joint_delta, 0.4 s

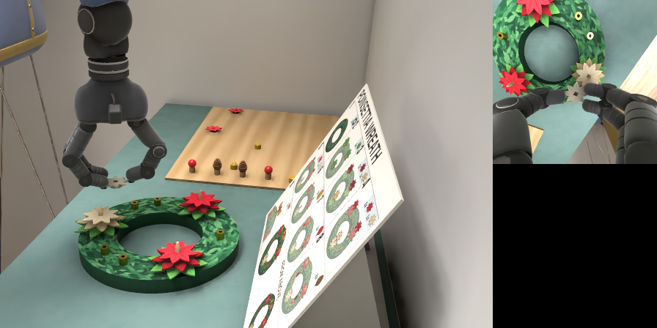R joints 114 67 -130 132 -71 -5 -49, 520 -405 97, 0 1 -100, -94 -34 0, 28, tips 0 -27 158, 15 23 160, -15 23 160. Torso joints 759. Base. Camera 797 -1172 476, -7 92 -40, 99 10 3

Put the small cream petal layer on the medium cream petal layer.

R485544509502481483445496t500502499i500499500m500498499 B500500500
